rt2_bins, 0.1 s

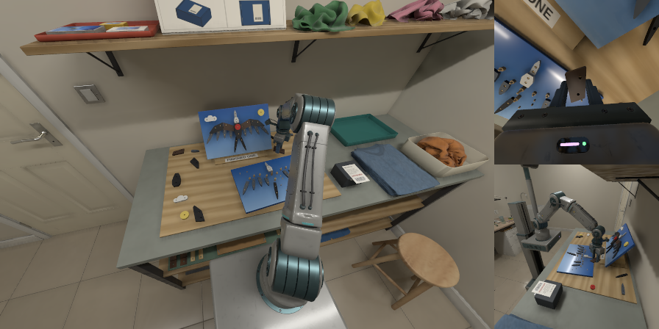R 634 -219 920, 0 0 -100, 74 -68 0, 34. Base. Head -14 47. Camera 0 130 1542, 66 -17 -73, -25 -97 0

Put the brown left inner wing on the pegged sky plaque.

0 113 144 129 128 128 143 206 128 128 128 128 128
